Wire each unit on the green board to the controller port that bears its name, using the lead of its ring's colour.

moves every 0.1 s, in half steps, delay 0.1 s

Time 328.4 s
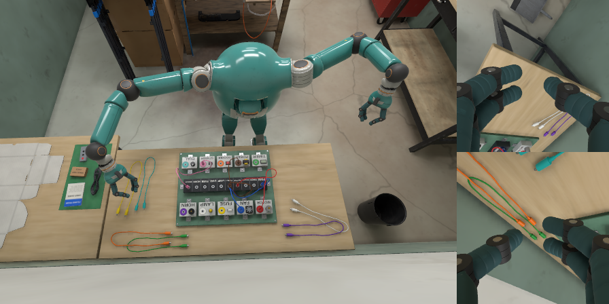C568 R382741299530581450554529579019t500481645i512517647m488518647e383695401 L657724382502594467554471421021t500519646i512482647m488482647e646695471

B521461500
B520462500
B520463500
B519464500
B518465500
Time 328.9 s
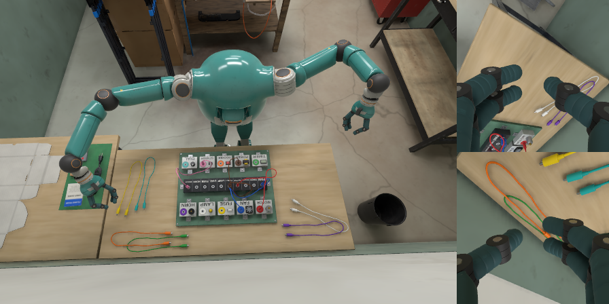C568 R361741287530581450554529579019t500481645i512517647m488518647e362695389 L636724370502594467554471421021t500519646i512482647m488482647e626695458

B518465500
B518467500
B517469500
B516470500
B514473500
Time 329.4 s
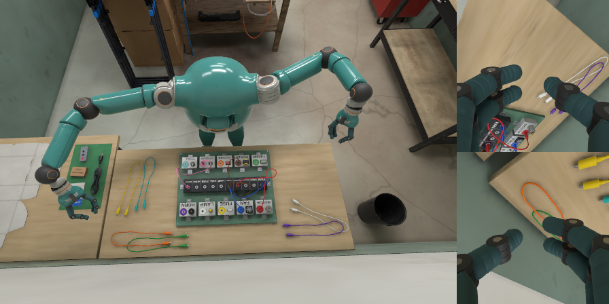C568 R343741276530581450554529579019t500481645i512517647m488518647e343695378 L617724359502594467554471421021t500519646i512482647m488482647e607695448

B513475500
B512477500
B511480500
B509483500
B508485500
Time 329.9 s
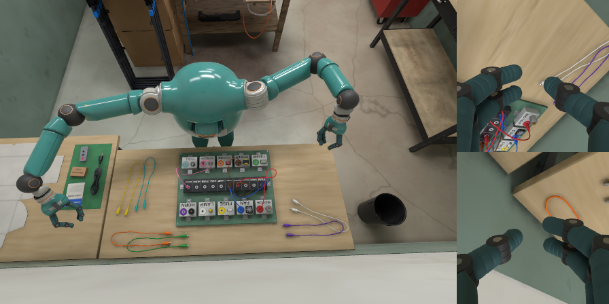C568 R331741269530581450554529579019t500481645i512517647m488518647e330695370 L605724352502594467554471421021t500519646i512482647m488482647e594695440

B506488500
B505491500
B503493500
B502496500
hold
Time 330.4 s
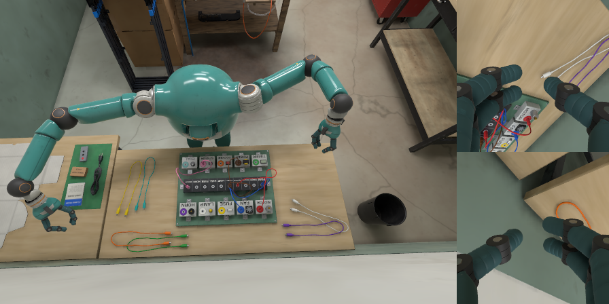C568 R324741265530581450554529579019t500481645i512517647m488518647e324695367 L598724347502594467554471421021t500519646i512482647m488482647e588695436

hold
hold
hold
hold
R518500498504506492500t500499500i500501500m500501500
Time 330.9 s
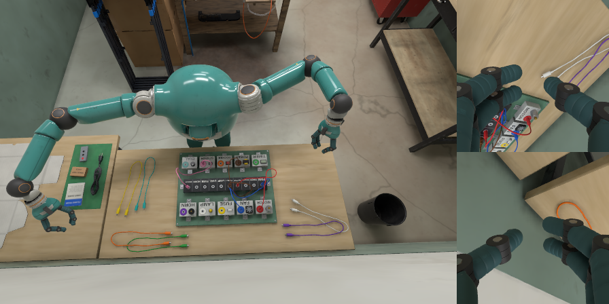C568 R324741265530581450554529579019t500481645i512517647m488518647e324695367 L598724347502594467554471421021t500519646i512482647m488482647e588695436

R541498497508512487500
R561498495512520479500
R574500495518526471500
R584508493525534462500
R588514492531538458500
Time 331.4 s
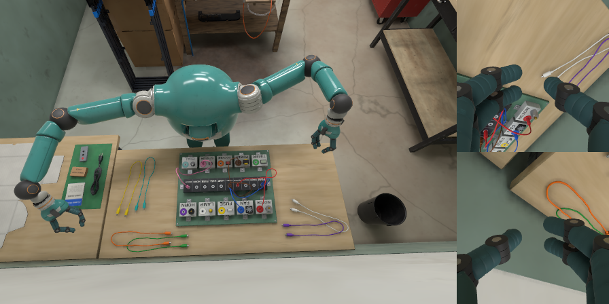C568 R334741264535580452566516573021t500481645i512518647m488519647e324696366 L598724347502594467554471421021t500519646i512482647m488482647e588695436

R590522491534540457500
R584528493538542456500
R580532495541544457500e510522472
R578534493543542458500e513520468
R578536493546542460500
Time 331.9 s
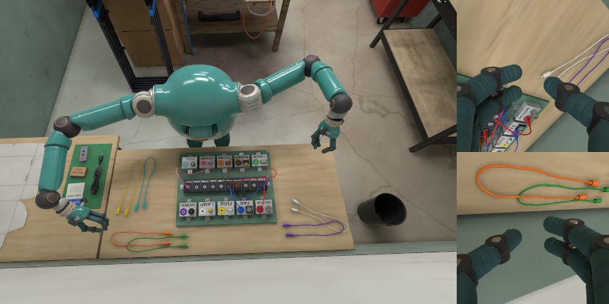C568 R358747263550578462585466541021t500480645i512518647m488519647e326701359 L598724347502594467554471421021t500519646i512482647m488482647e588695436

R573536493548542461500
R574536495549540463500
R578534493551540464500
R580530493553538468500
R582528492553536470500e527522460
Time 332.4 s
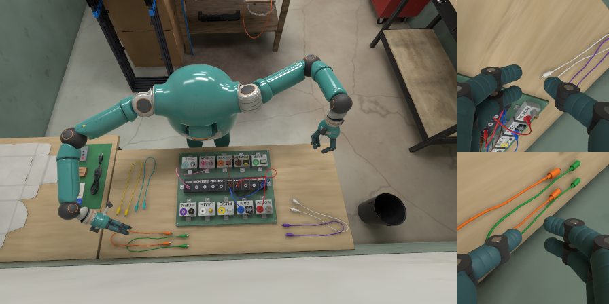C568 R382757261566571475567429478021t500480645i512518647m488519647e331710349 L598724347502594467554471421021t500519646i512482647m488482647e588695436

R586522493556536471500e531518458
R589516494556534473500e533520460
R587512495549528477500e534520462
R578516495542522482500e533520466
R563522494534518487500e530520471
